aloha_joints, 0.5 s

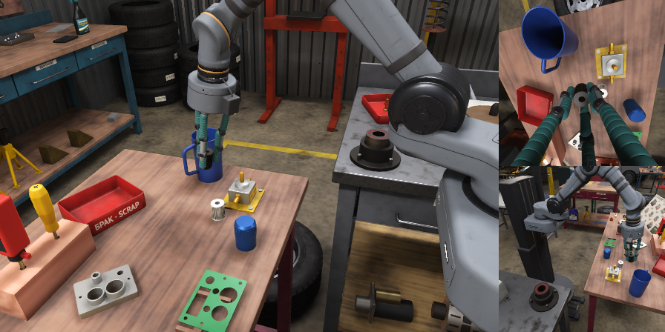R joints 26 -15 37 96 -9 44 -149, 639 -148 134, 17 0 -99, -81 -56 -14, 30. Torso joints 828. Base. Camera 279 552 582, 29 -80 -52, -95 -32 -3
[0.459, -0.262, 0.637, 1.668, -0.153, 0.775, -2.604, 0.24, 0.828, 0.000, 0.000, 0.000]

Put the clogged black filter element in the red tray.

[0.427, -0.317, 0.717, 1.601, -0.024, 0.521, -2.595, 0.16, 0.828, 0.000, 0.000, 0.000]
